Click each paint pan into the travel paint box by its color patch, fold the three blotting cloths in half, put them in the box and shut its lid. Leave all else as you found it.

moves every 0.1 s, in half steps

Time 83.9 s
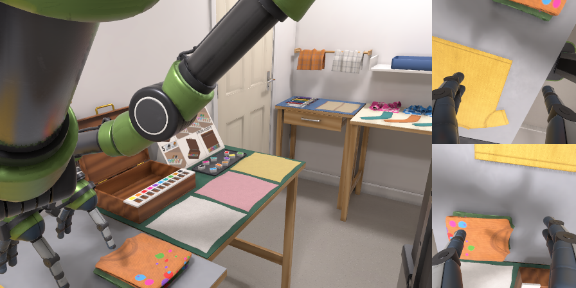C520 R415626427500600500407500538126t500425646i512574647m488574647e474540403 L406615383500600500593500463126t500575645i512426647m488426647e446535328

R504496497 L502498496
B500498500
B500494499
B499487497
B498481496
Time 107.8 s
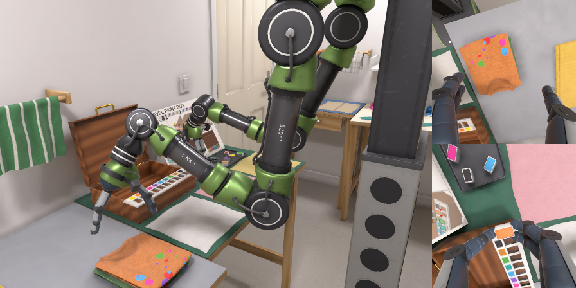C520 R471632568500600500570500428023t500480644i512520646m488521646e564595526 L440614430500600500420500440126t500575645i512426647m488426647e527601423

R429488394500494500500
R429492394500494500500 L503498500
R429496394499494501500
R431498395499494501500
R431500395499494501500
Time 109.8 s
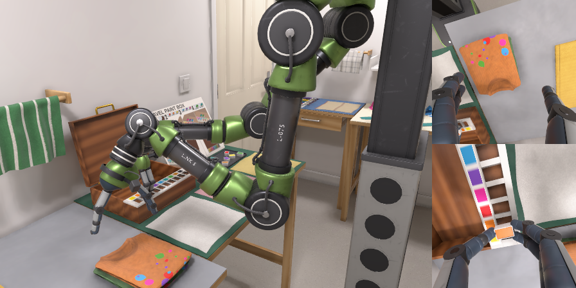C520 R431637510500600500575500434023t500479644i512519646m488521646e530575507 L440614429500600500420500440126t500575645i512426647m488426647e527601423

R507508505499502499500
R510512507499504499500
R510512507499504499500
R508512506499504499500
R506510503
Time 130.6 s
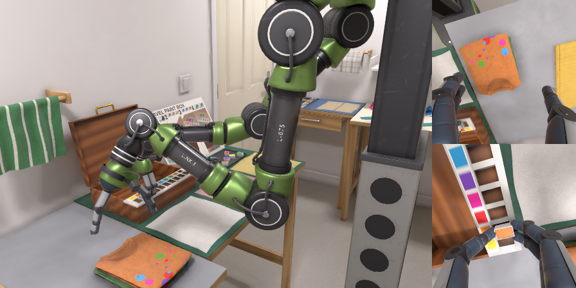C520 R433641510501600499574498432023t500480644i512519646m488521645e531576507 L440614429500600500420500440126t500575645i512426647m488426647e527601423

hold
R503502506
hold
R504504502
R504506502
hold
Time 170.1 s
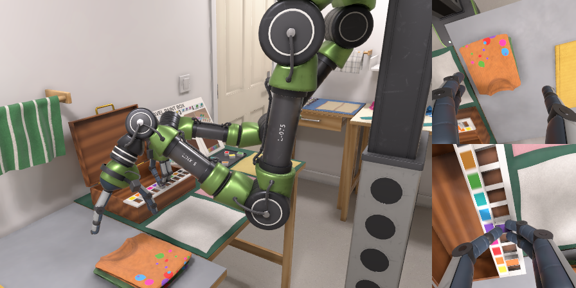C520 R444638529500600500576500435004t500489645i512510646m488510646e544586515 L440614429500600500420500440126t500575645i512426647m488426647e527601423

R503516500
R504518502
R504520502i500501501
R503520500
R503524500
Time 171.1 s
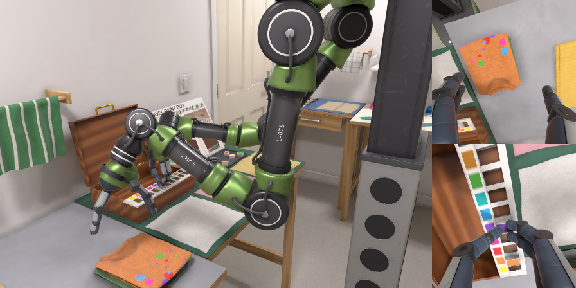C520 R444638529500600500576500435006t500489646i512511647m488511647e544586515 L439614430500600500420500440126t500575645i512426647m488426647e527601423

R504502499t500498501
Rt500497501i500501500m500501500
R504494499t500487500i500509500m500509500
R506482500t500479500i500515500m500516500
R520470525499506499500t500478499
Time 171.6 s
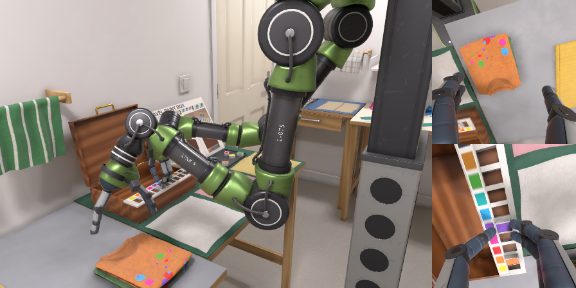C520 R444637529500600500576500435029t500474646i512520647m488521647e544587515 L439614429500600500420500440126t500575645i512426647m488426647e527601423

R540464558500516500500t500492500
R555466583500528500500t500501500
R560474589500538500500t500505500
R557480586500544500500
R555486580500546500500
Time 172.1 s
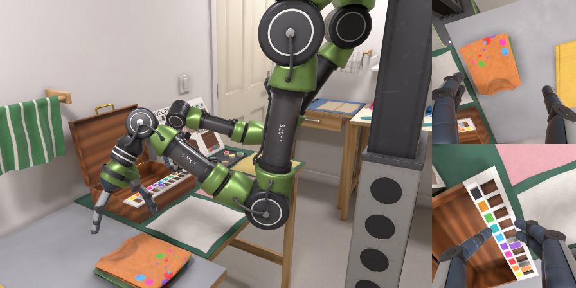C520 R455631545500600500559500419037t500472646i512526647m488527647e550589519 L440614430500600500420500440126t500575645i512426647m488426647e527601423

R551490576500546500500
R548490573500548500500
R547490571500548500500
R547492568501548499500
R547494568500548497500
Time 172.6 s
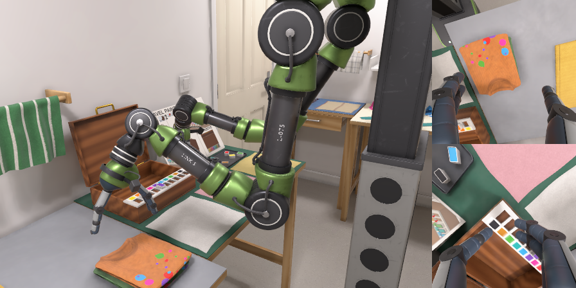C520 R464629559500600500529500404037t500472646i512526647m488527647e552591523 L440614430500600500420500440126t500575645i512426647m488426647e527601423

R545496567501548499500
R545496567500548500500
R545496567500548500500
R545496567500546500500
R545496567501546499500
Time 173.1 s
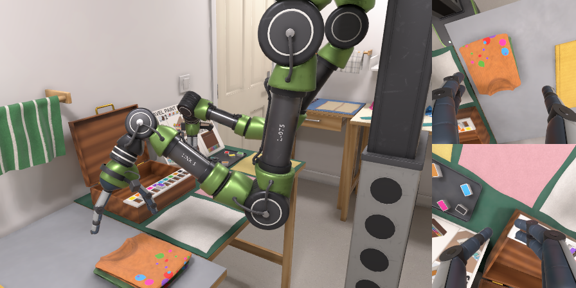C520 R473629573500600500495500400037t500472646i512526647m488527647e553590528 L440614430500600500420500440126t500575645i512426647m488426647e527601423

R545496567501546499500
R544498565501548499500
R544498565500548500500
R544498565500548500500
R547500566500548500500
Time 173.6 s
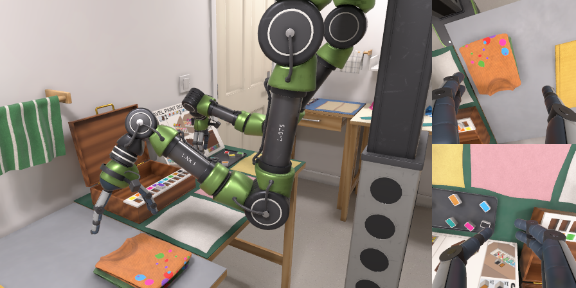C520 R482629587500600500462500407037t500472646i512526647m488527647e553589533 L440614430500600500420500440126t500575645i512426647m488426647e527601423

R545500567500548500500
R547500568500548500500
R547502568500548500500
R548502570500548497500
R548504570500546497500
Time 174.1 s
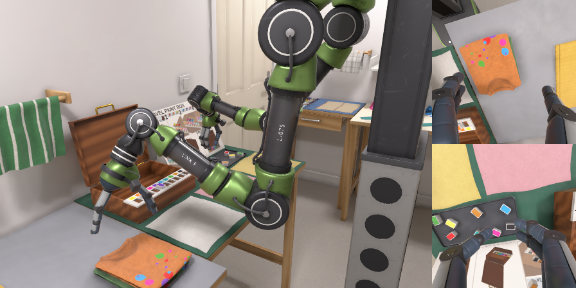C520 R492629601500600500433500426037t500472646i512526647m488527647e552586541 L440614430500600500420500440126t500575645i512426647m488426647e527601423

R548504573501546499500
R551506573500546500500
R552508577500548500500
R555510580500548500500
R560516589500546500500
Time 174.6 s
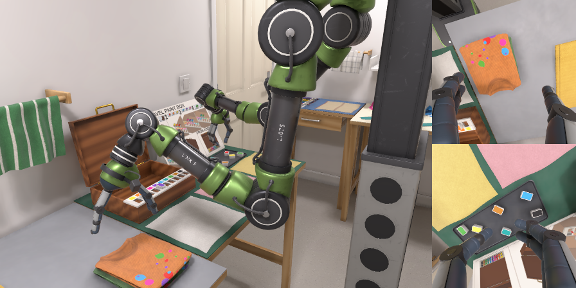C520 R502631617500600499412500452037t500472646i512526647m488527647e551582551 L440614430500600500420500440126t500575645i512426647m488426647e527601423

R564522596500544500500
R565536597500534500500
R564550593501522499500
R548554570503512500500
R528550539
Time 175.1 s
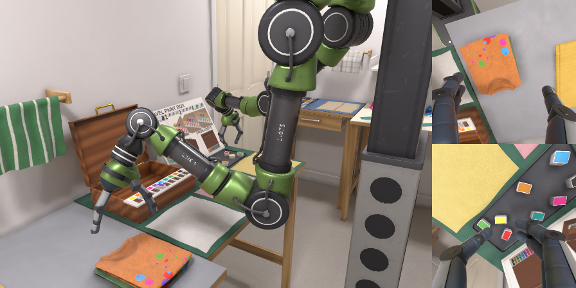C520 R514640635500600499405500470037t500472646i512526647m488527647e552574564 L440614430500600500420500440126t500575645i512426647m488426647e527601423

R512534513
R504518502
hold
hold
hold
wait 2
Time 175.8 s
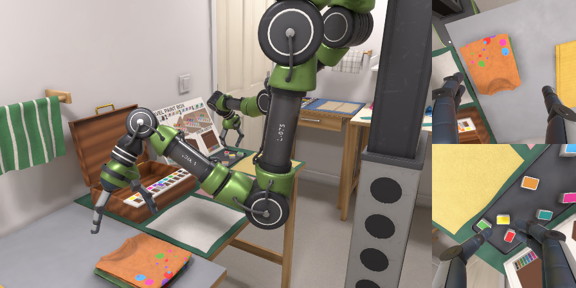C520 R515644636500600500404500471037t500472646i512526647m488527647e552573565 L440614430500600500420500440126t500575645i512426647m488426647e527601423

R502498496
hold
hold
R500498497
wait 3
R501500499 L501502499
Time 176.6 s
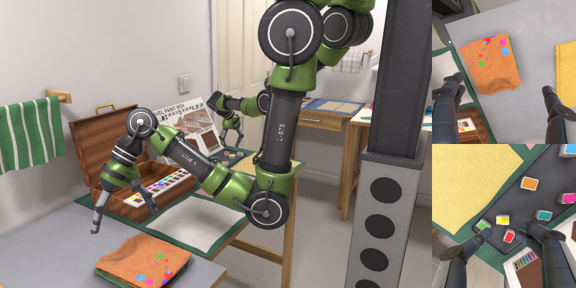C520 R514644636500600500404500470037t500472646i512526647m488527647e552573565 L440614430500600500420500440126t500575645i512426647m488426647e527601423

R503510497e497508503 L501514499e499512501
R503528497e497526503 L501530499e499530501
R503544497e497542503 L501544499e497546500
R501546499e497548503 L501546499e496552501
R500536500e497538503 L501536499e496542501
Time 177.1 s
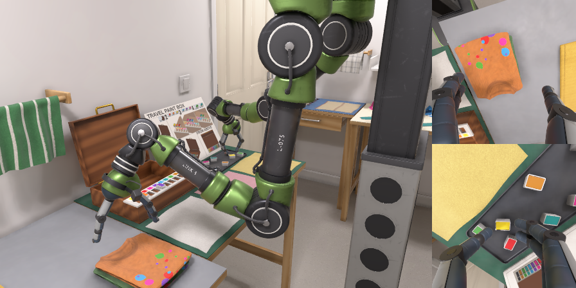C520 R515651636500600500404500471037t500472646i512526647m488527647e552579565 L440621430500600500420500440126t500575645i512426647m488426647e527607423

L501520499
hold
hold
hold
hold
hold
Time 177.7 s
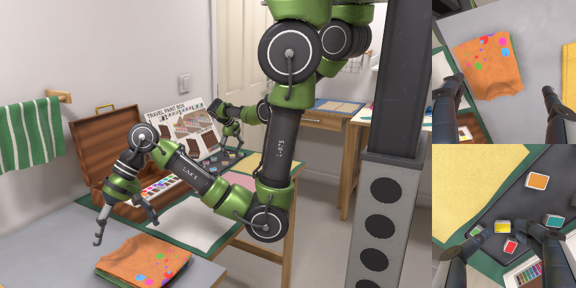C520 R515652636500600500404500471037t500472646i512526647m488527647e552582565 L440623430500600500420500440126t500575645i512426647m488426647e527610423

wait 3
R503500497
R503502497500498500500
R503506500500496500500
R503508500
R501508501500496500500
